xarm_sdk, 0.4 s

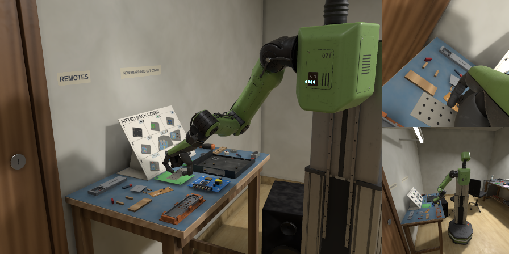R 341 -387 124, 0 -2 -100, 30 -95 2, 22, tips 17 21 107, 17 71 108, 6 45 63, -10 42 56. Base. Camera 1002 446 534, -64 -74 -22, -75 66 -3
arm.set_servo_cartesian([341.2, -386.7, 123.8, 179.1, 0.1, 17.7])
arm.set_gripper_position(198)
arm.move_thumb(16.6, 20.7, 107.0)
arm.move_index(16.7, 71.2, 108.2)
arm.move_middle(6.1, 44.9, 63.3)
arm.move_ring(-9.9, 42.4, 56.5)
base.move(0.0, 0.0, 0.0)

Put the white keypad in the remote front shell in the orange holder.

arm.set_servo_cartesian([319.6, -366.6, 136.2, 180.0, 0.2, 17.7])
arm.set_gripper_position(63)
arm.move_thumb(16.7, 25.4, 105.5)
arm.move_index(17.3, 65.9, 106.3)
arm.move_middle(6.1, 45.0, 63.2)
arm.move_ring(-9.9, 42.4, 56.4)
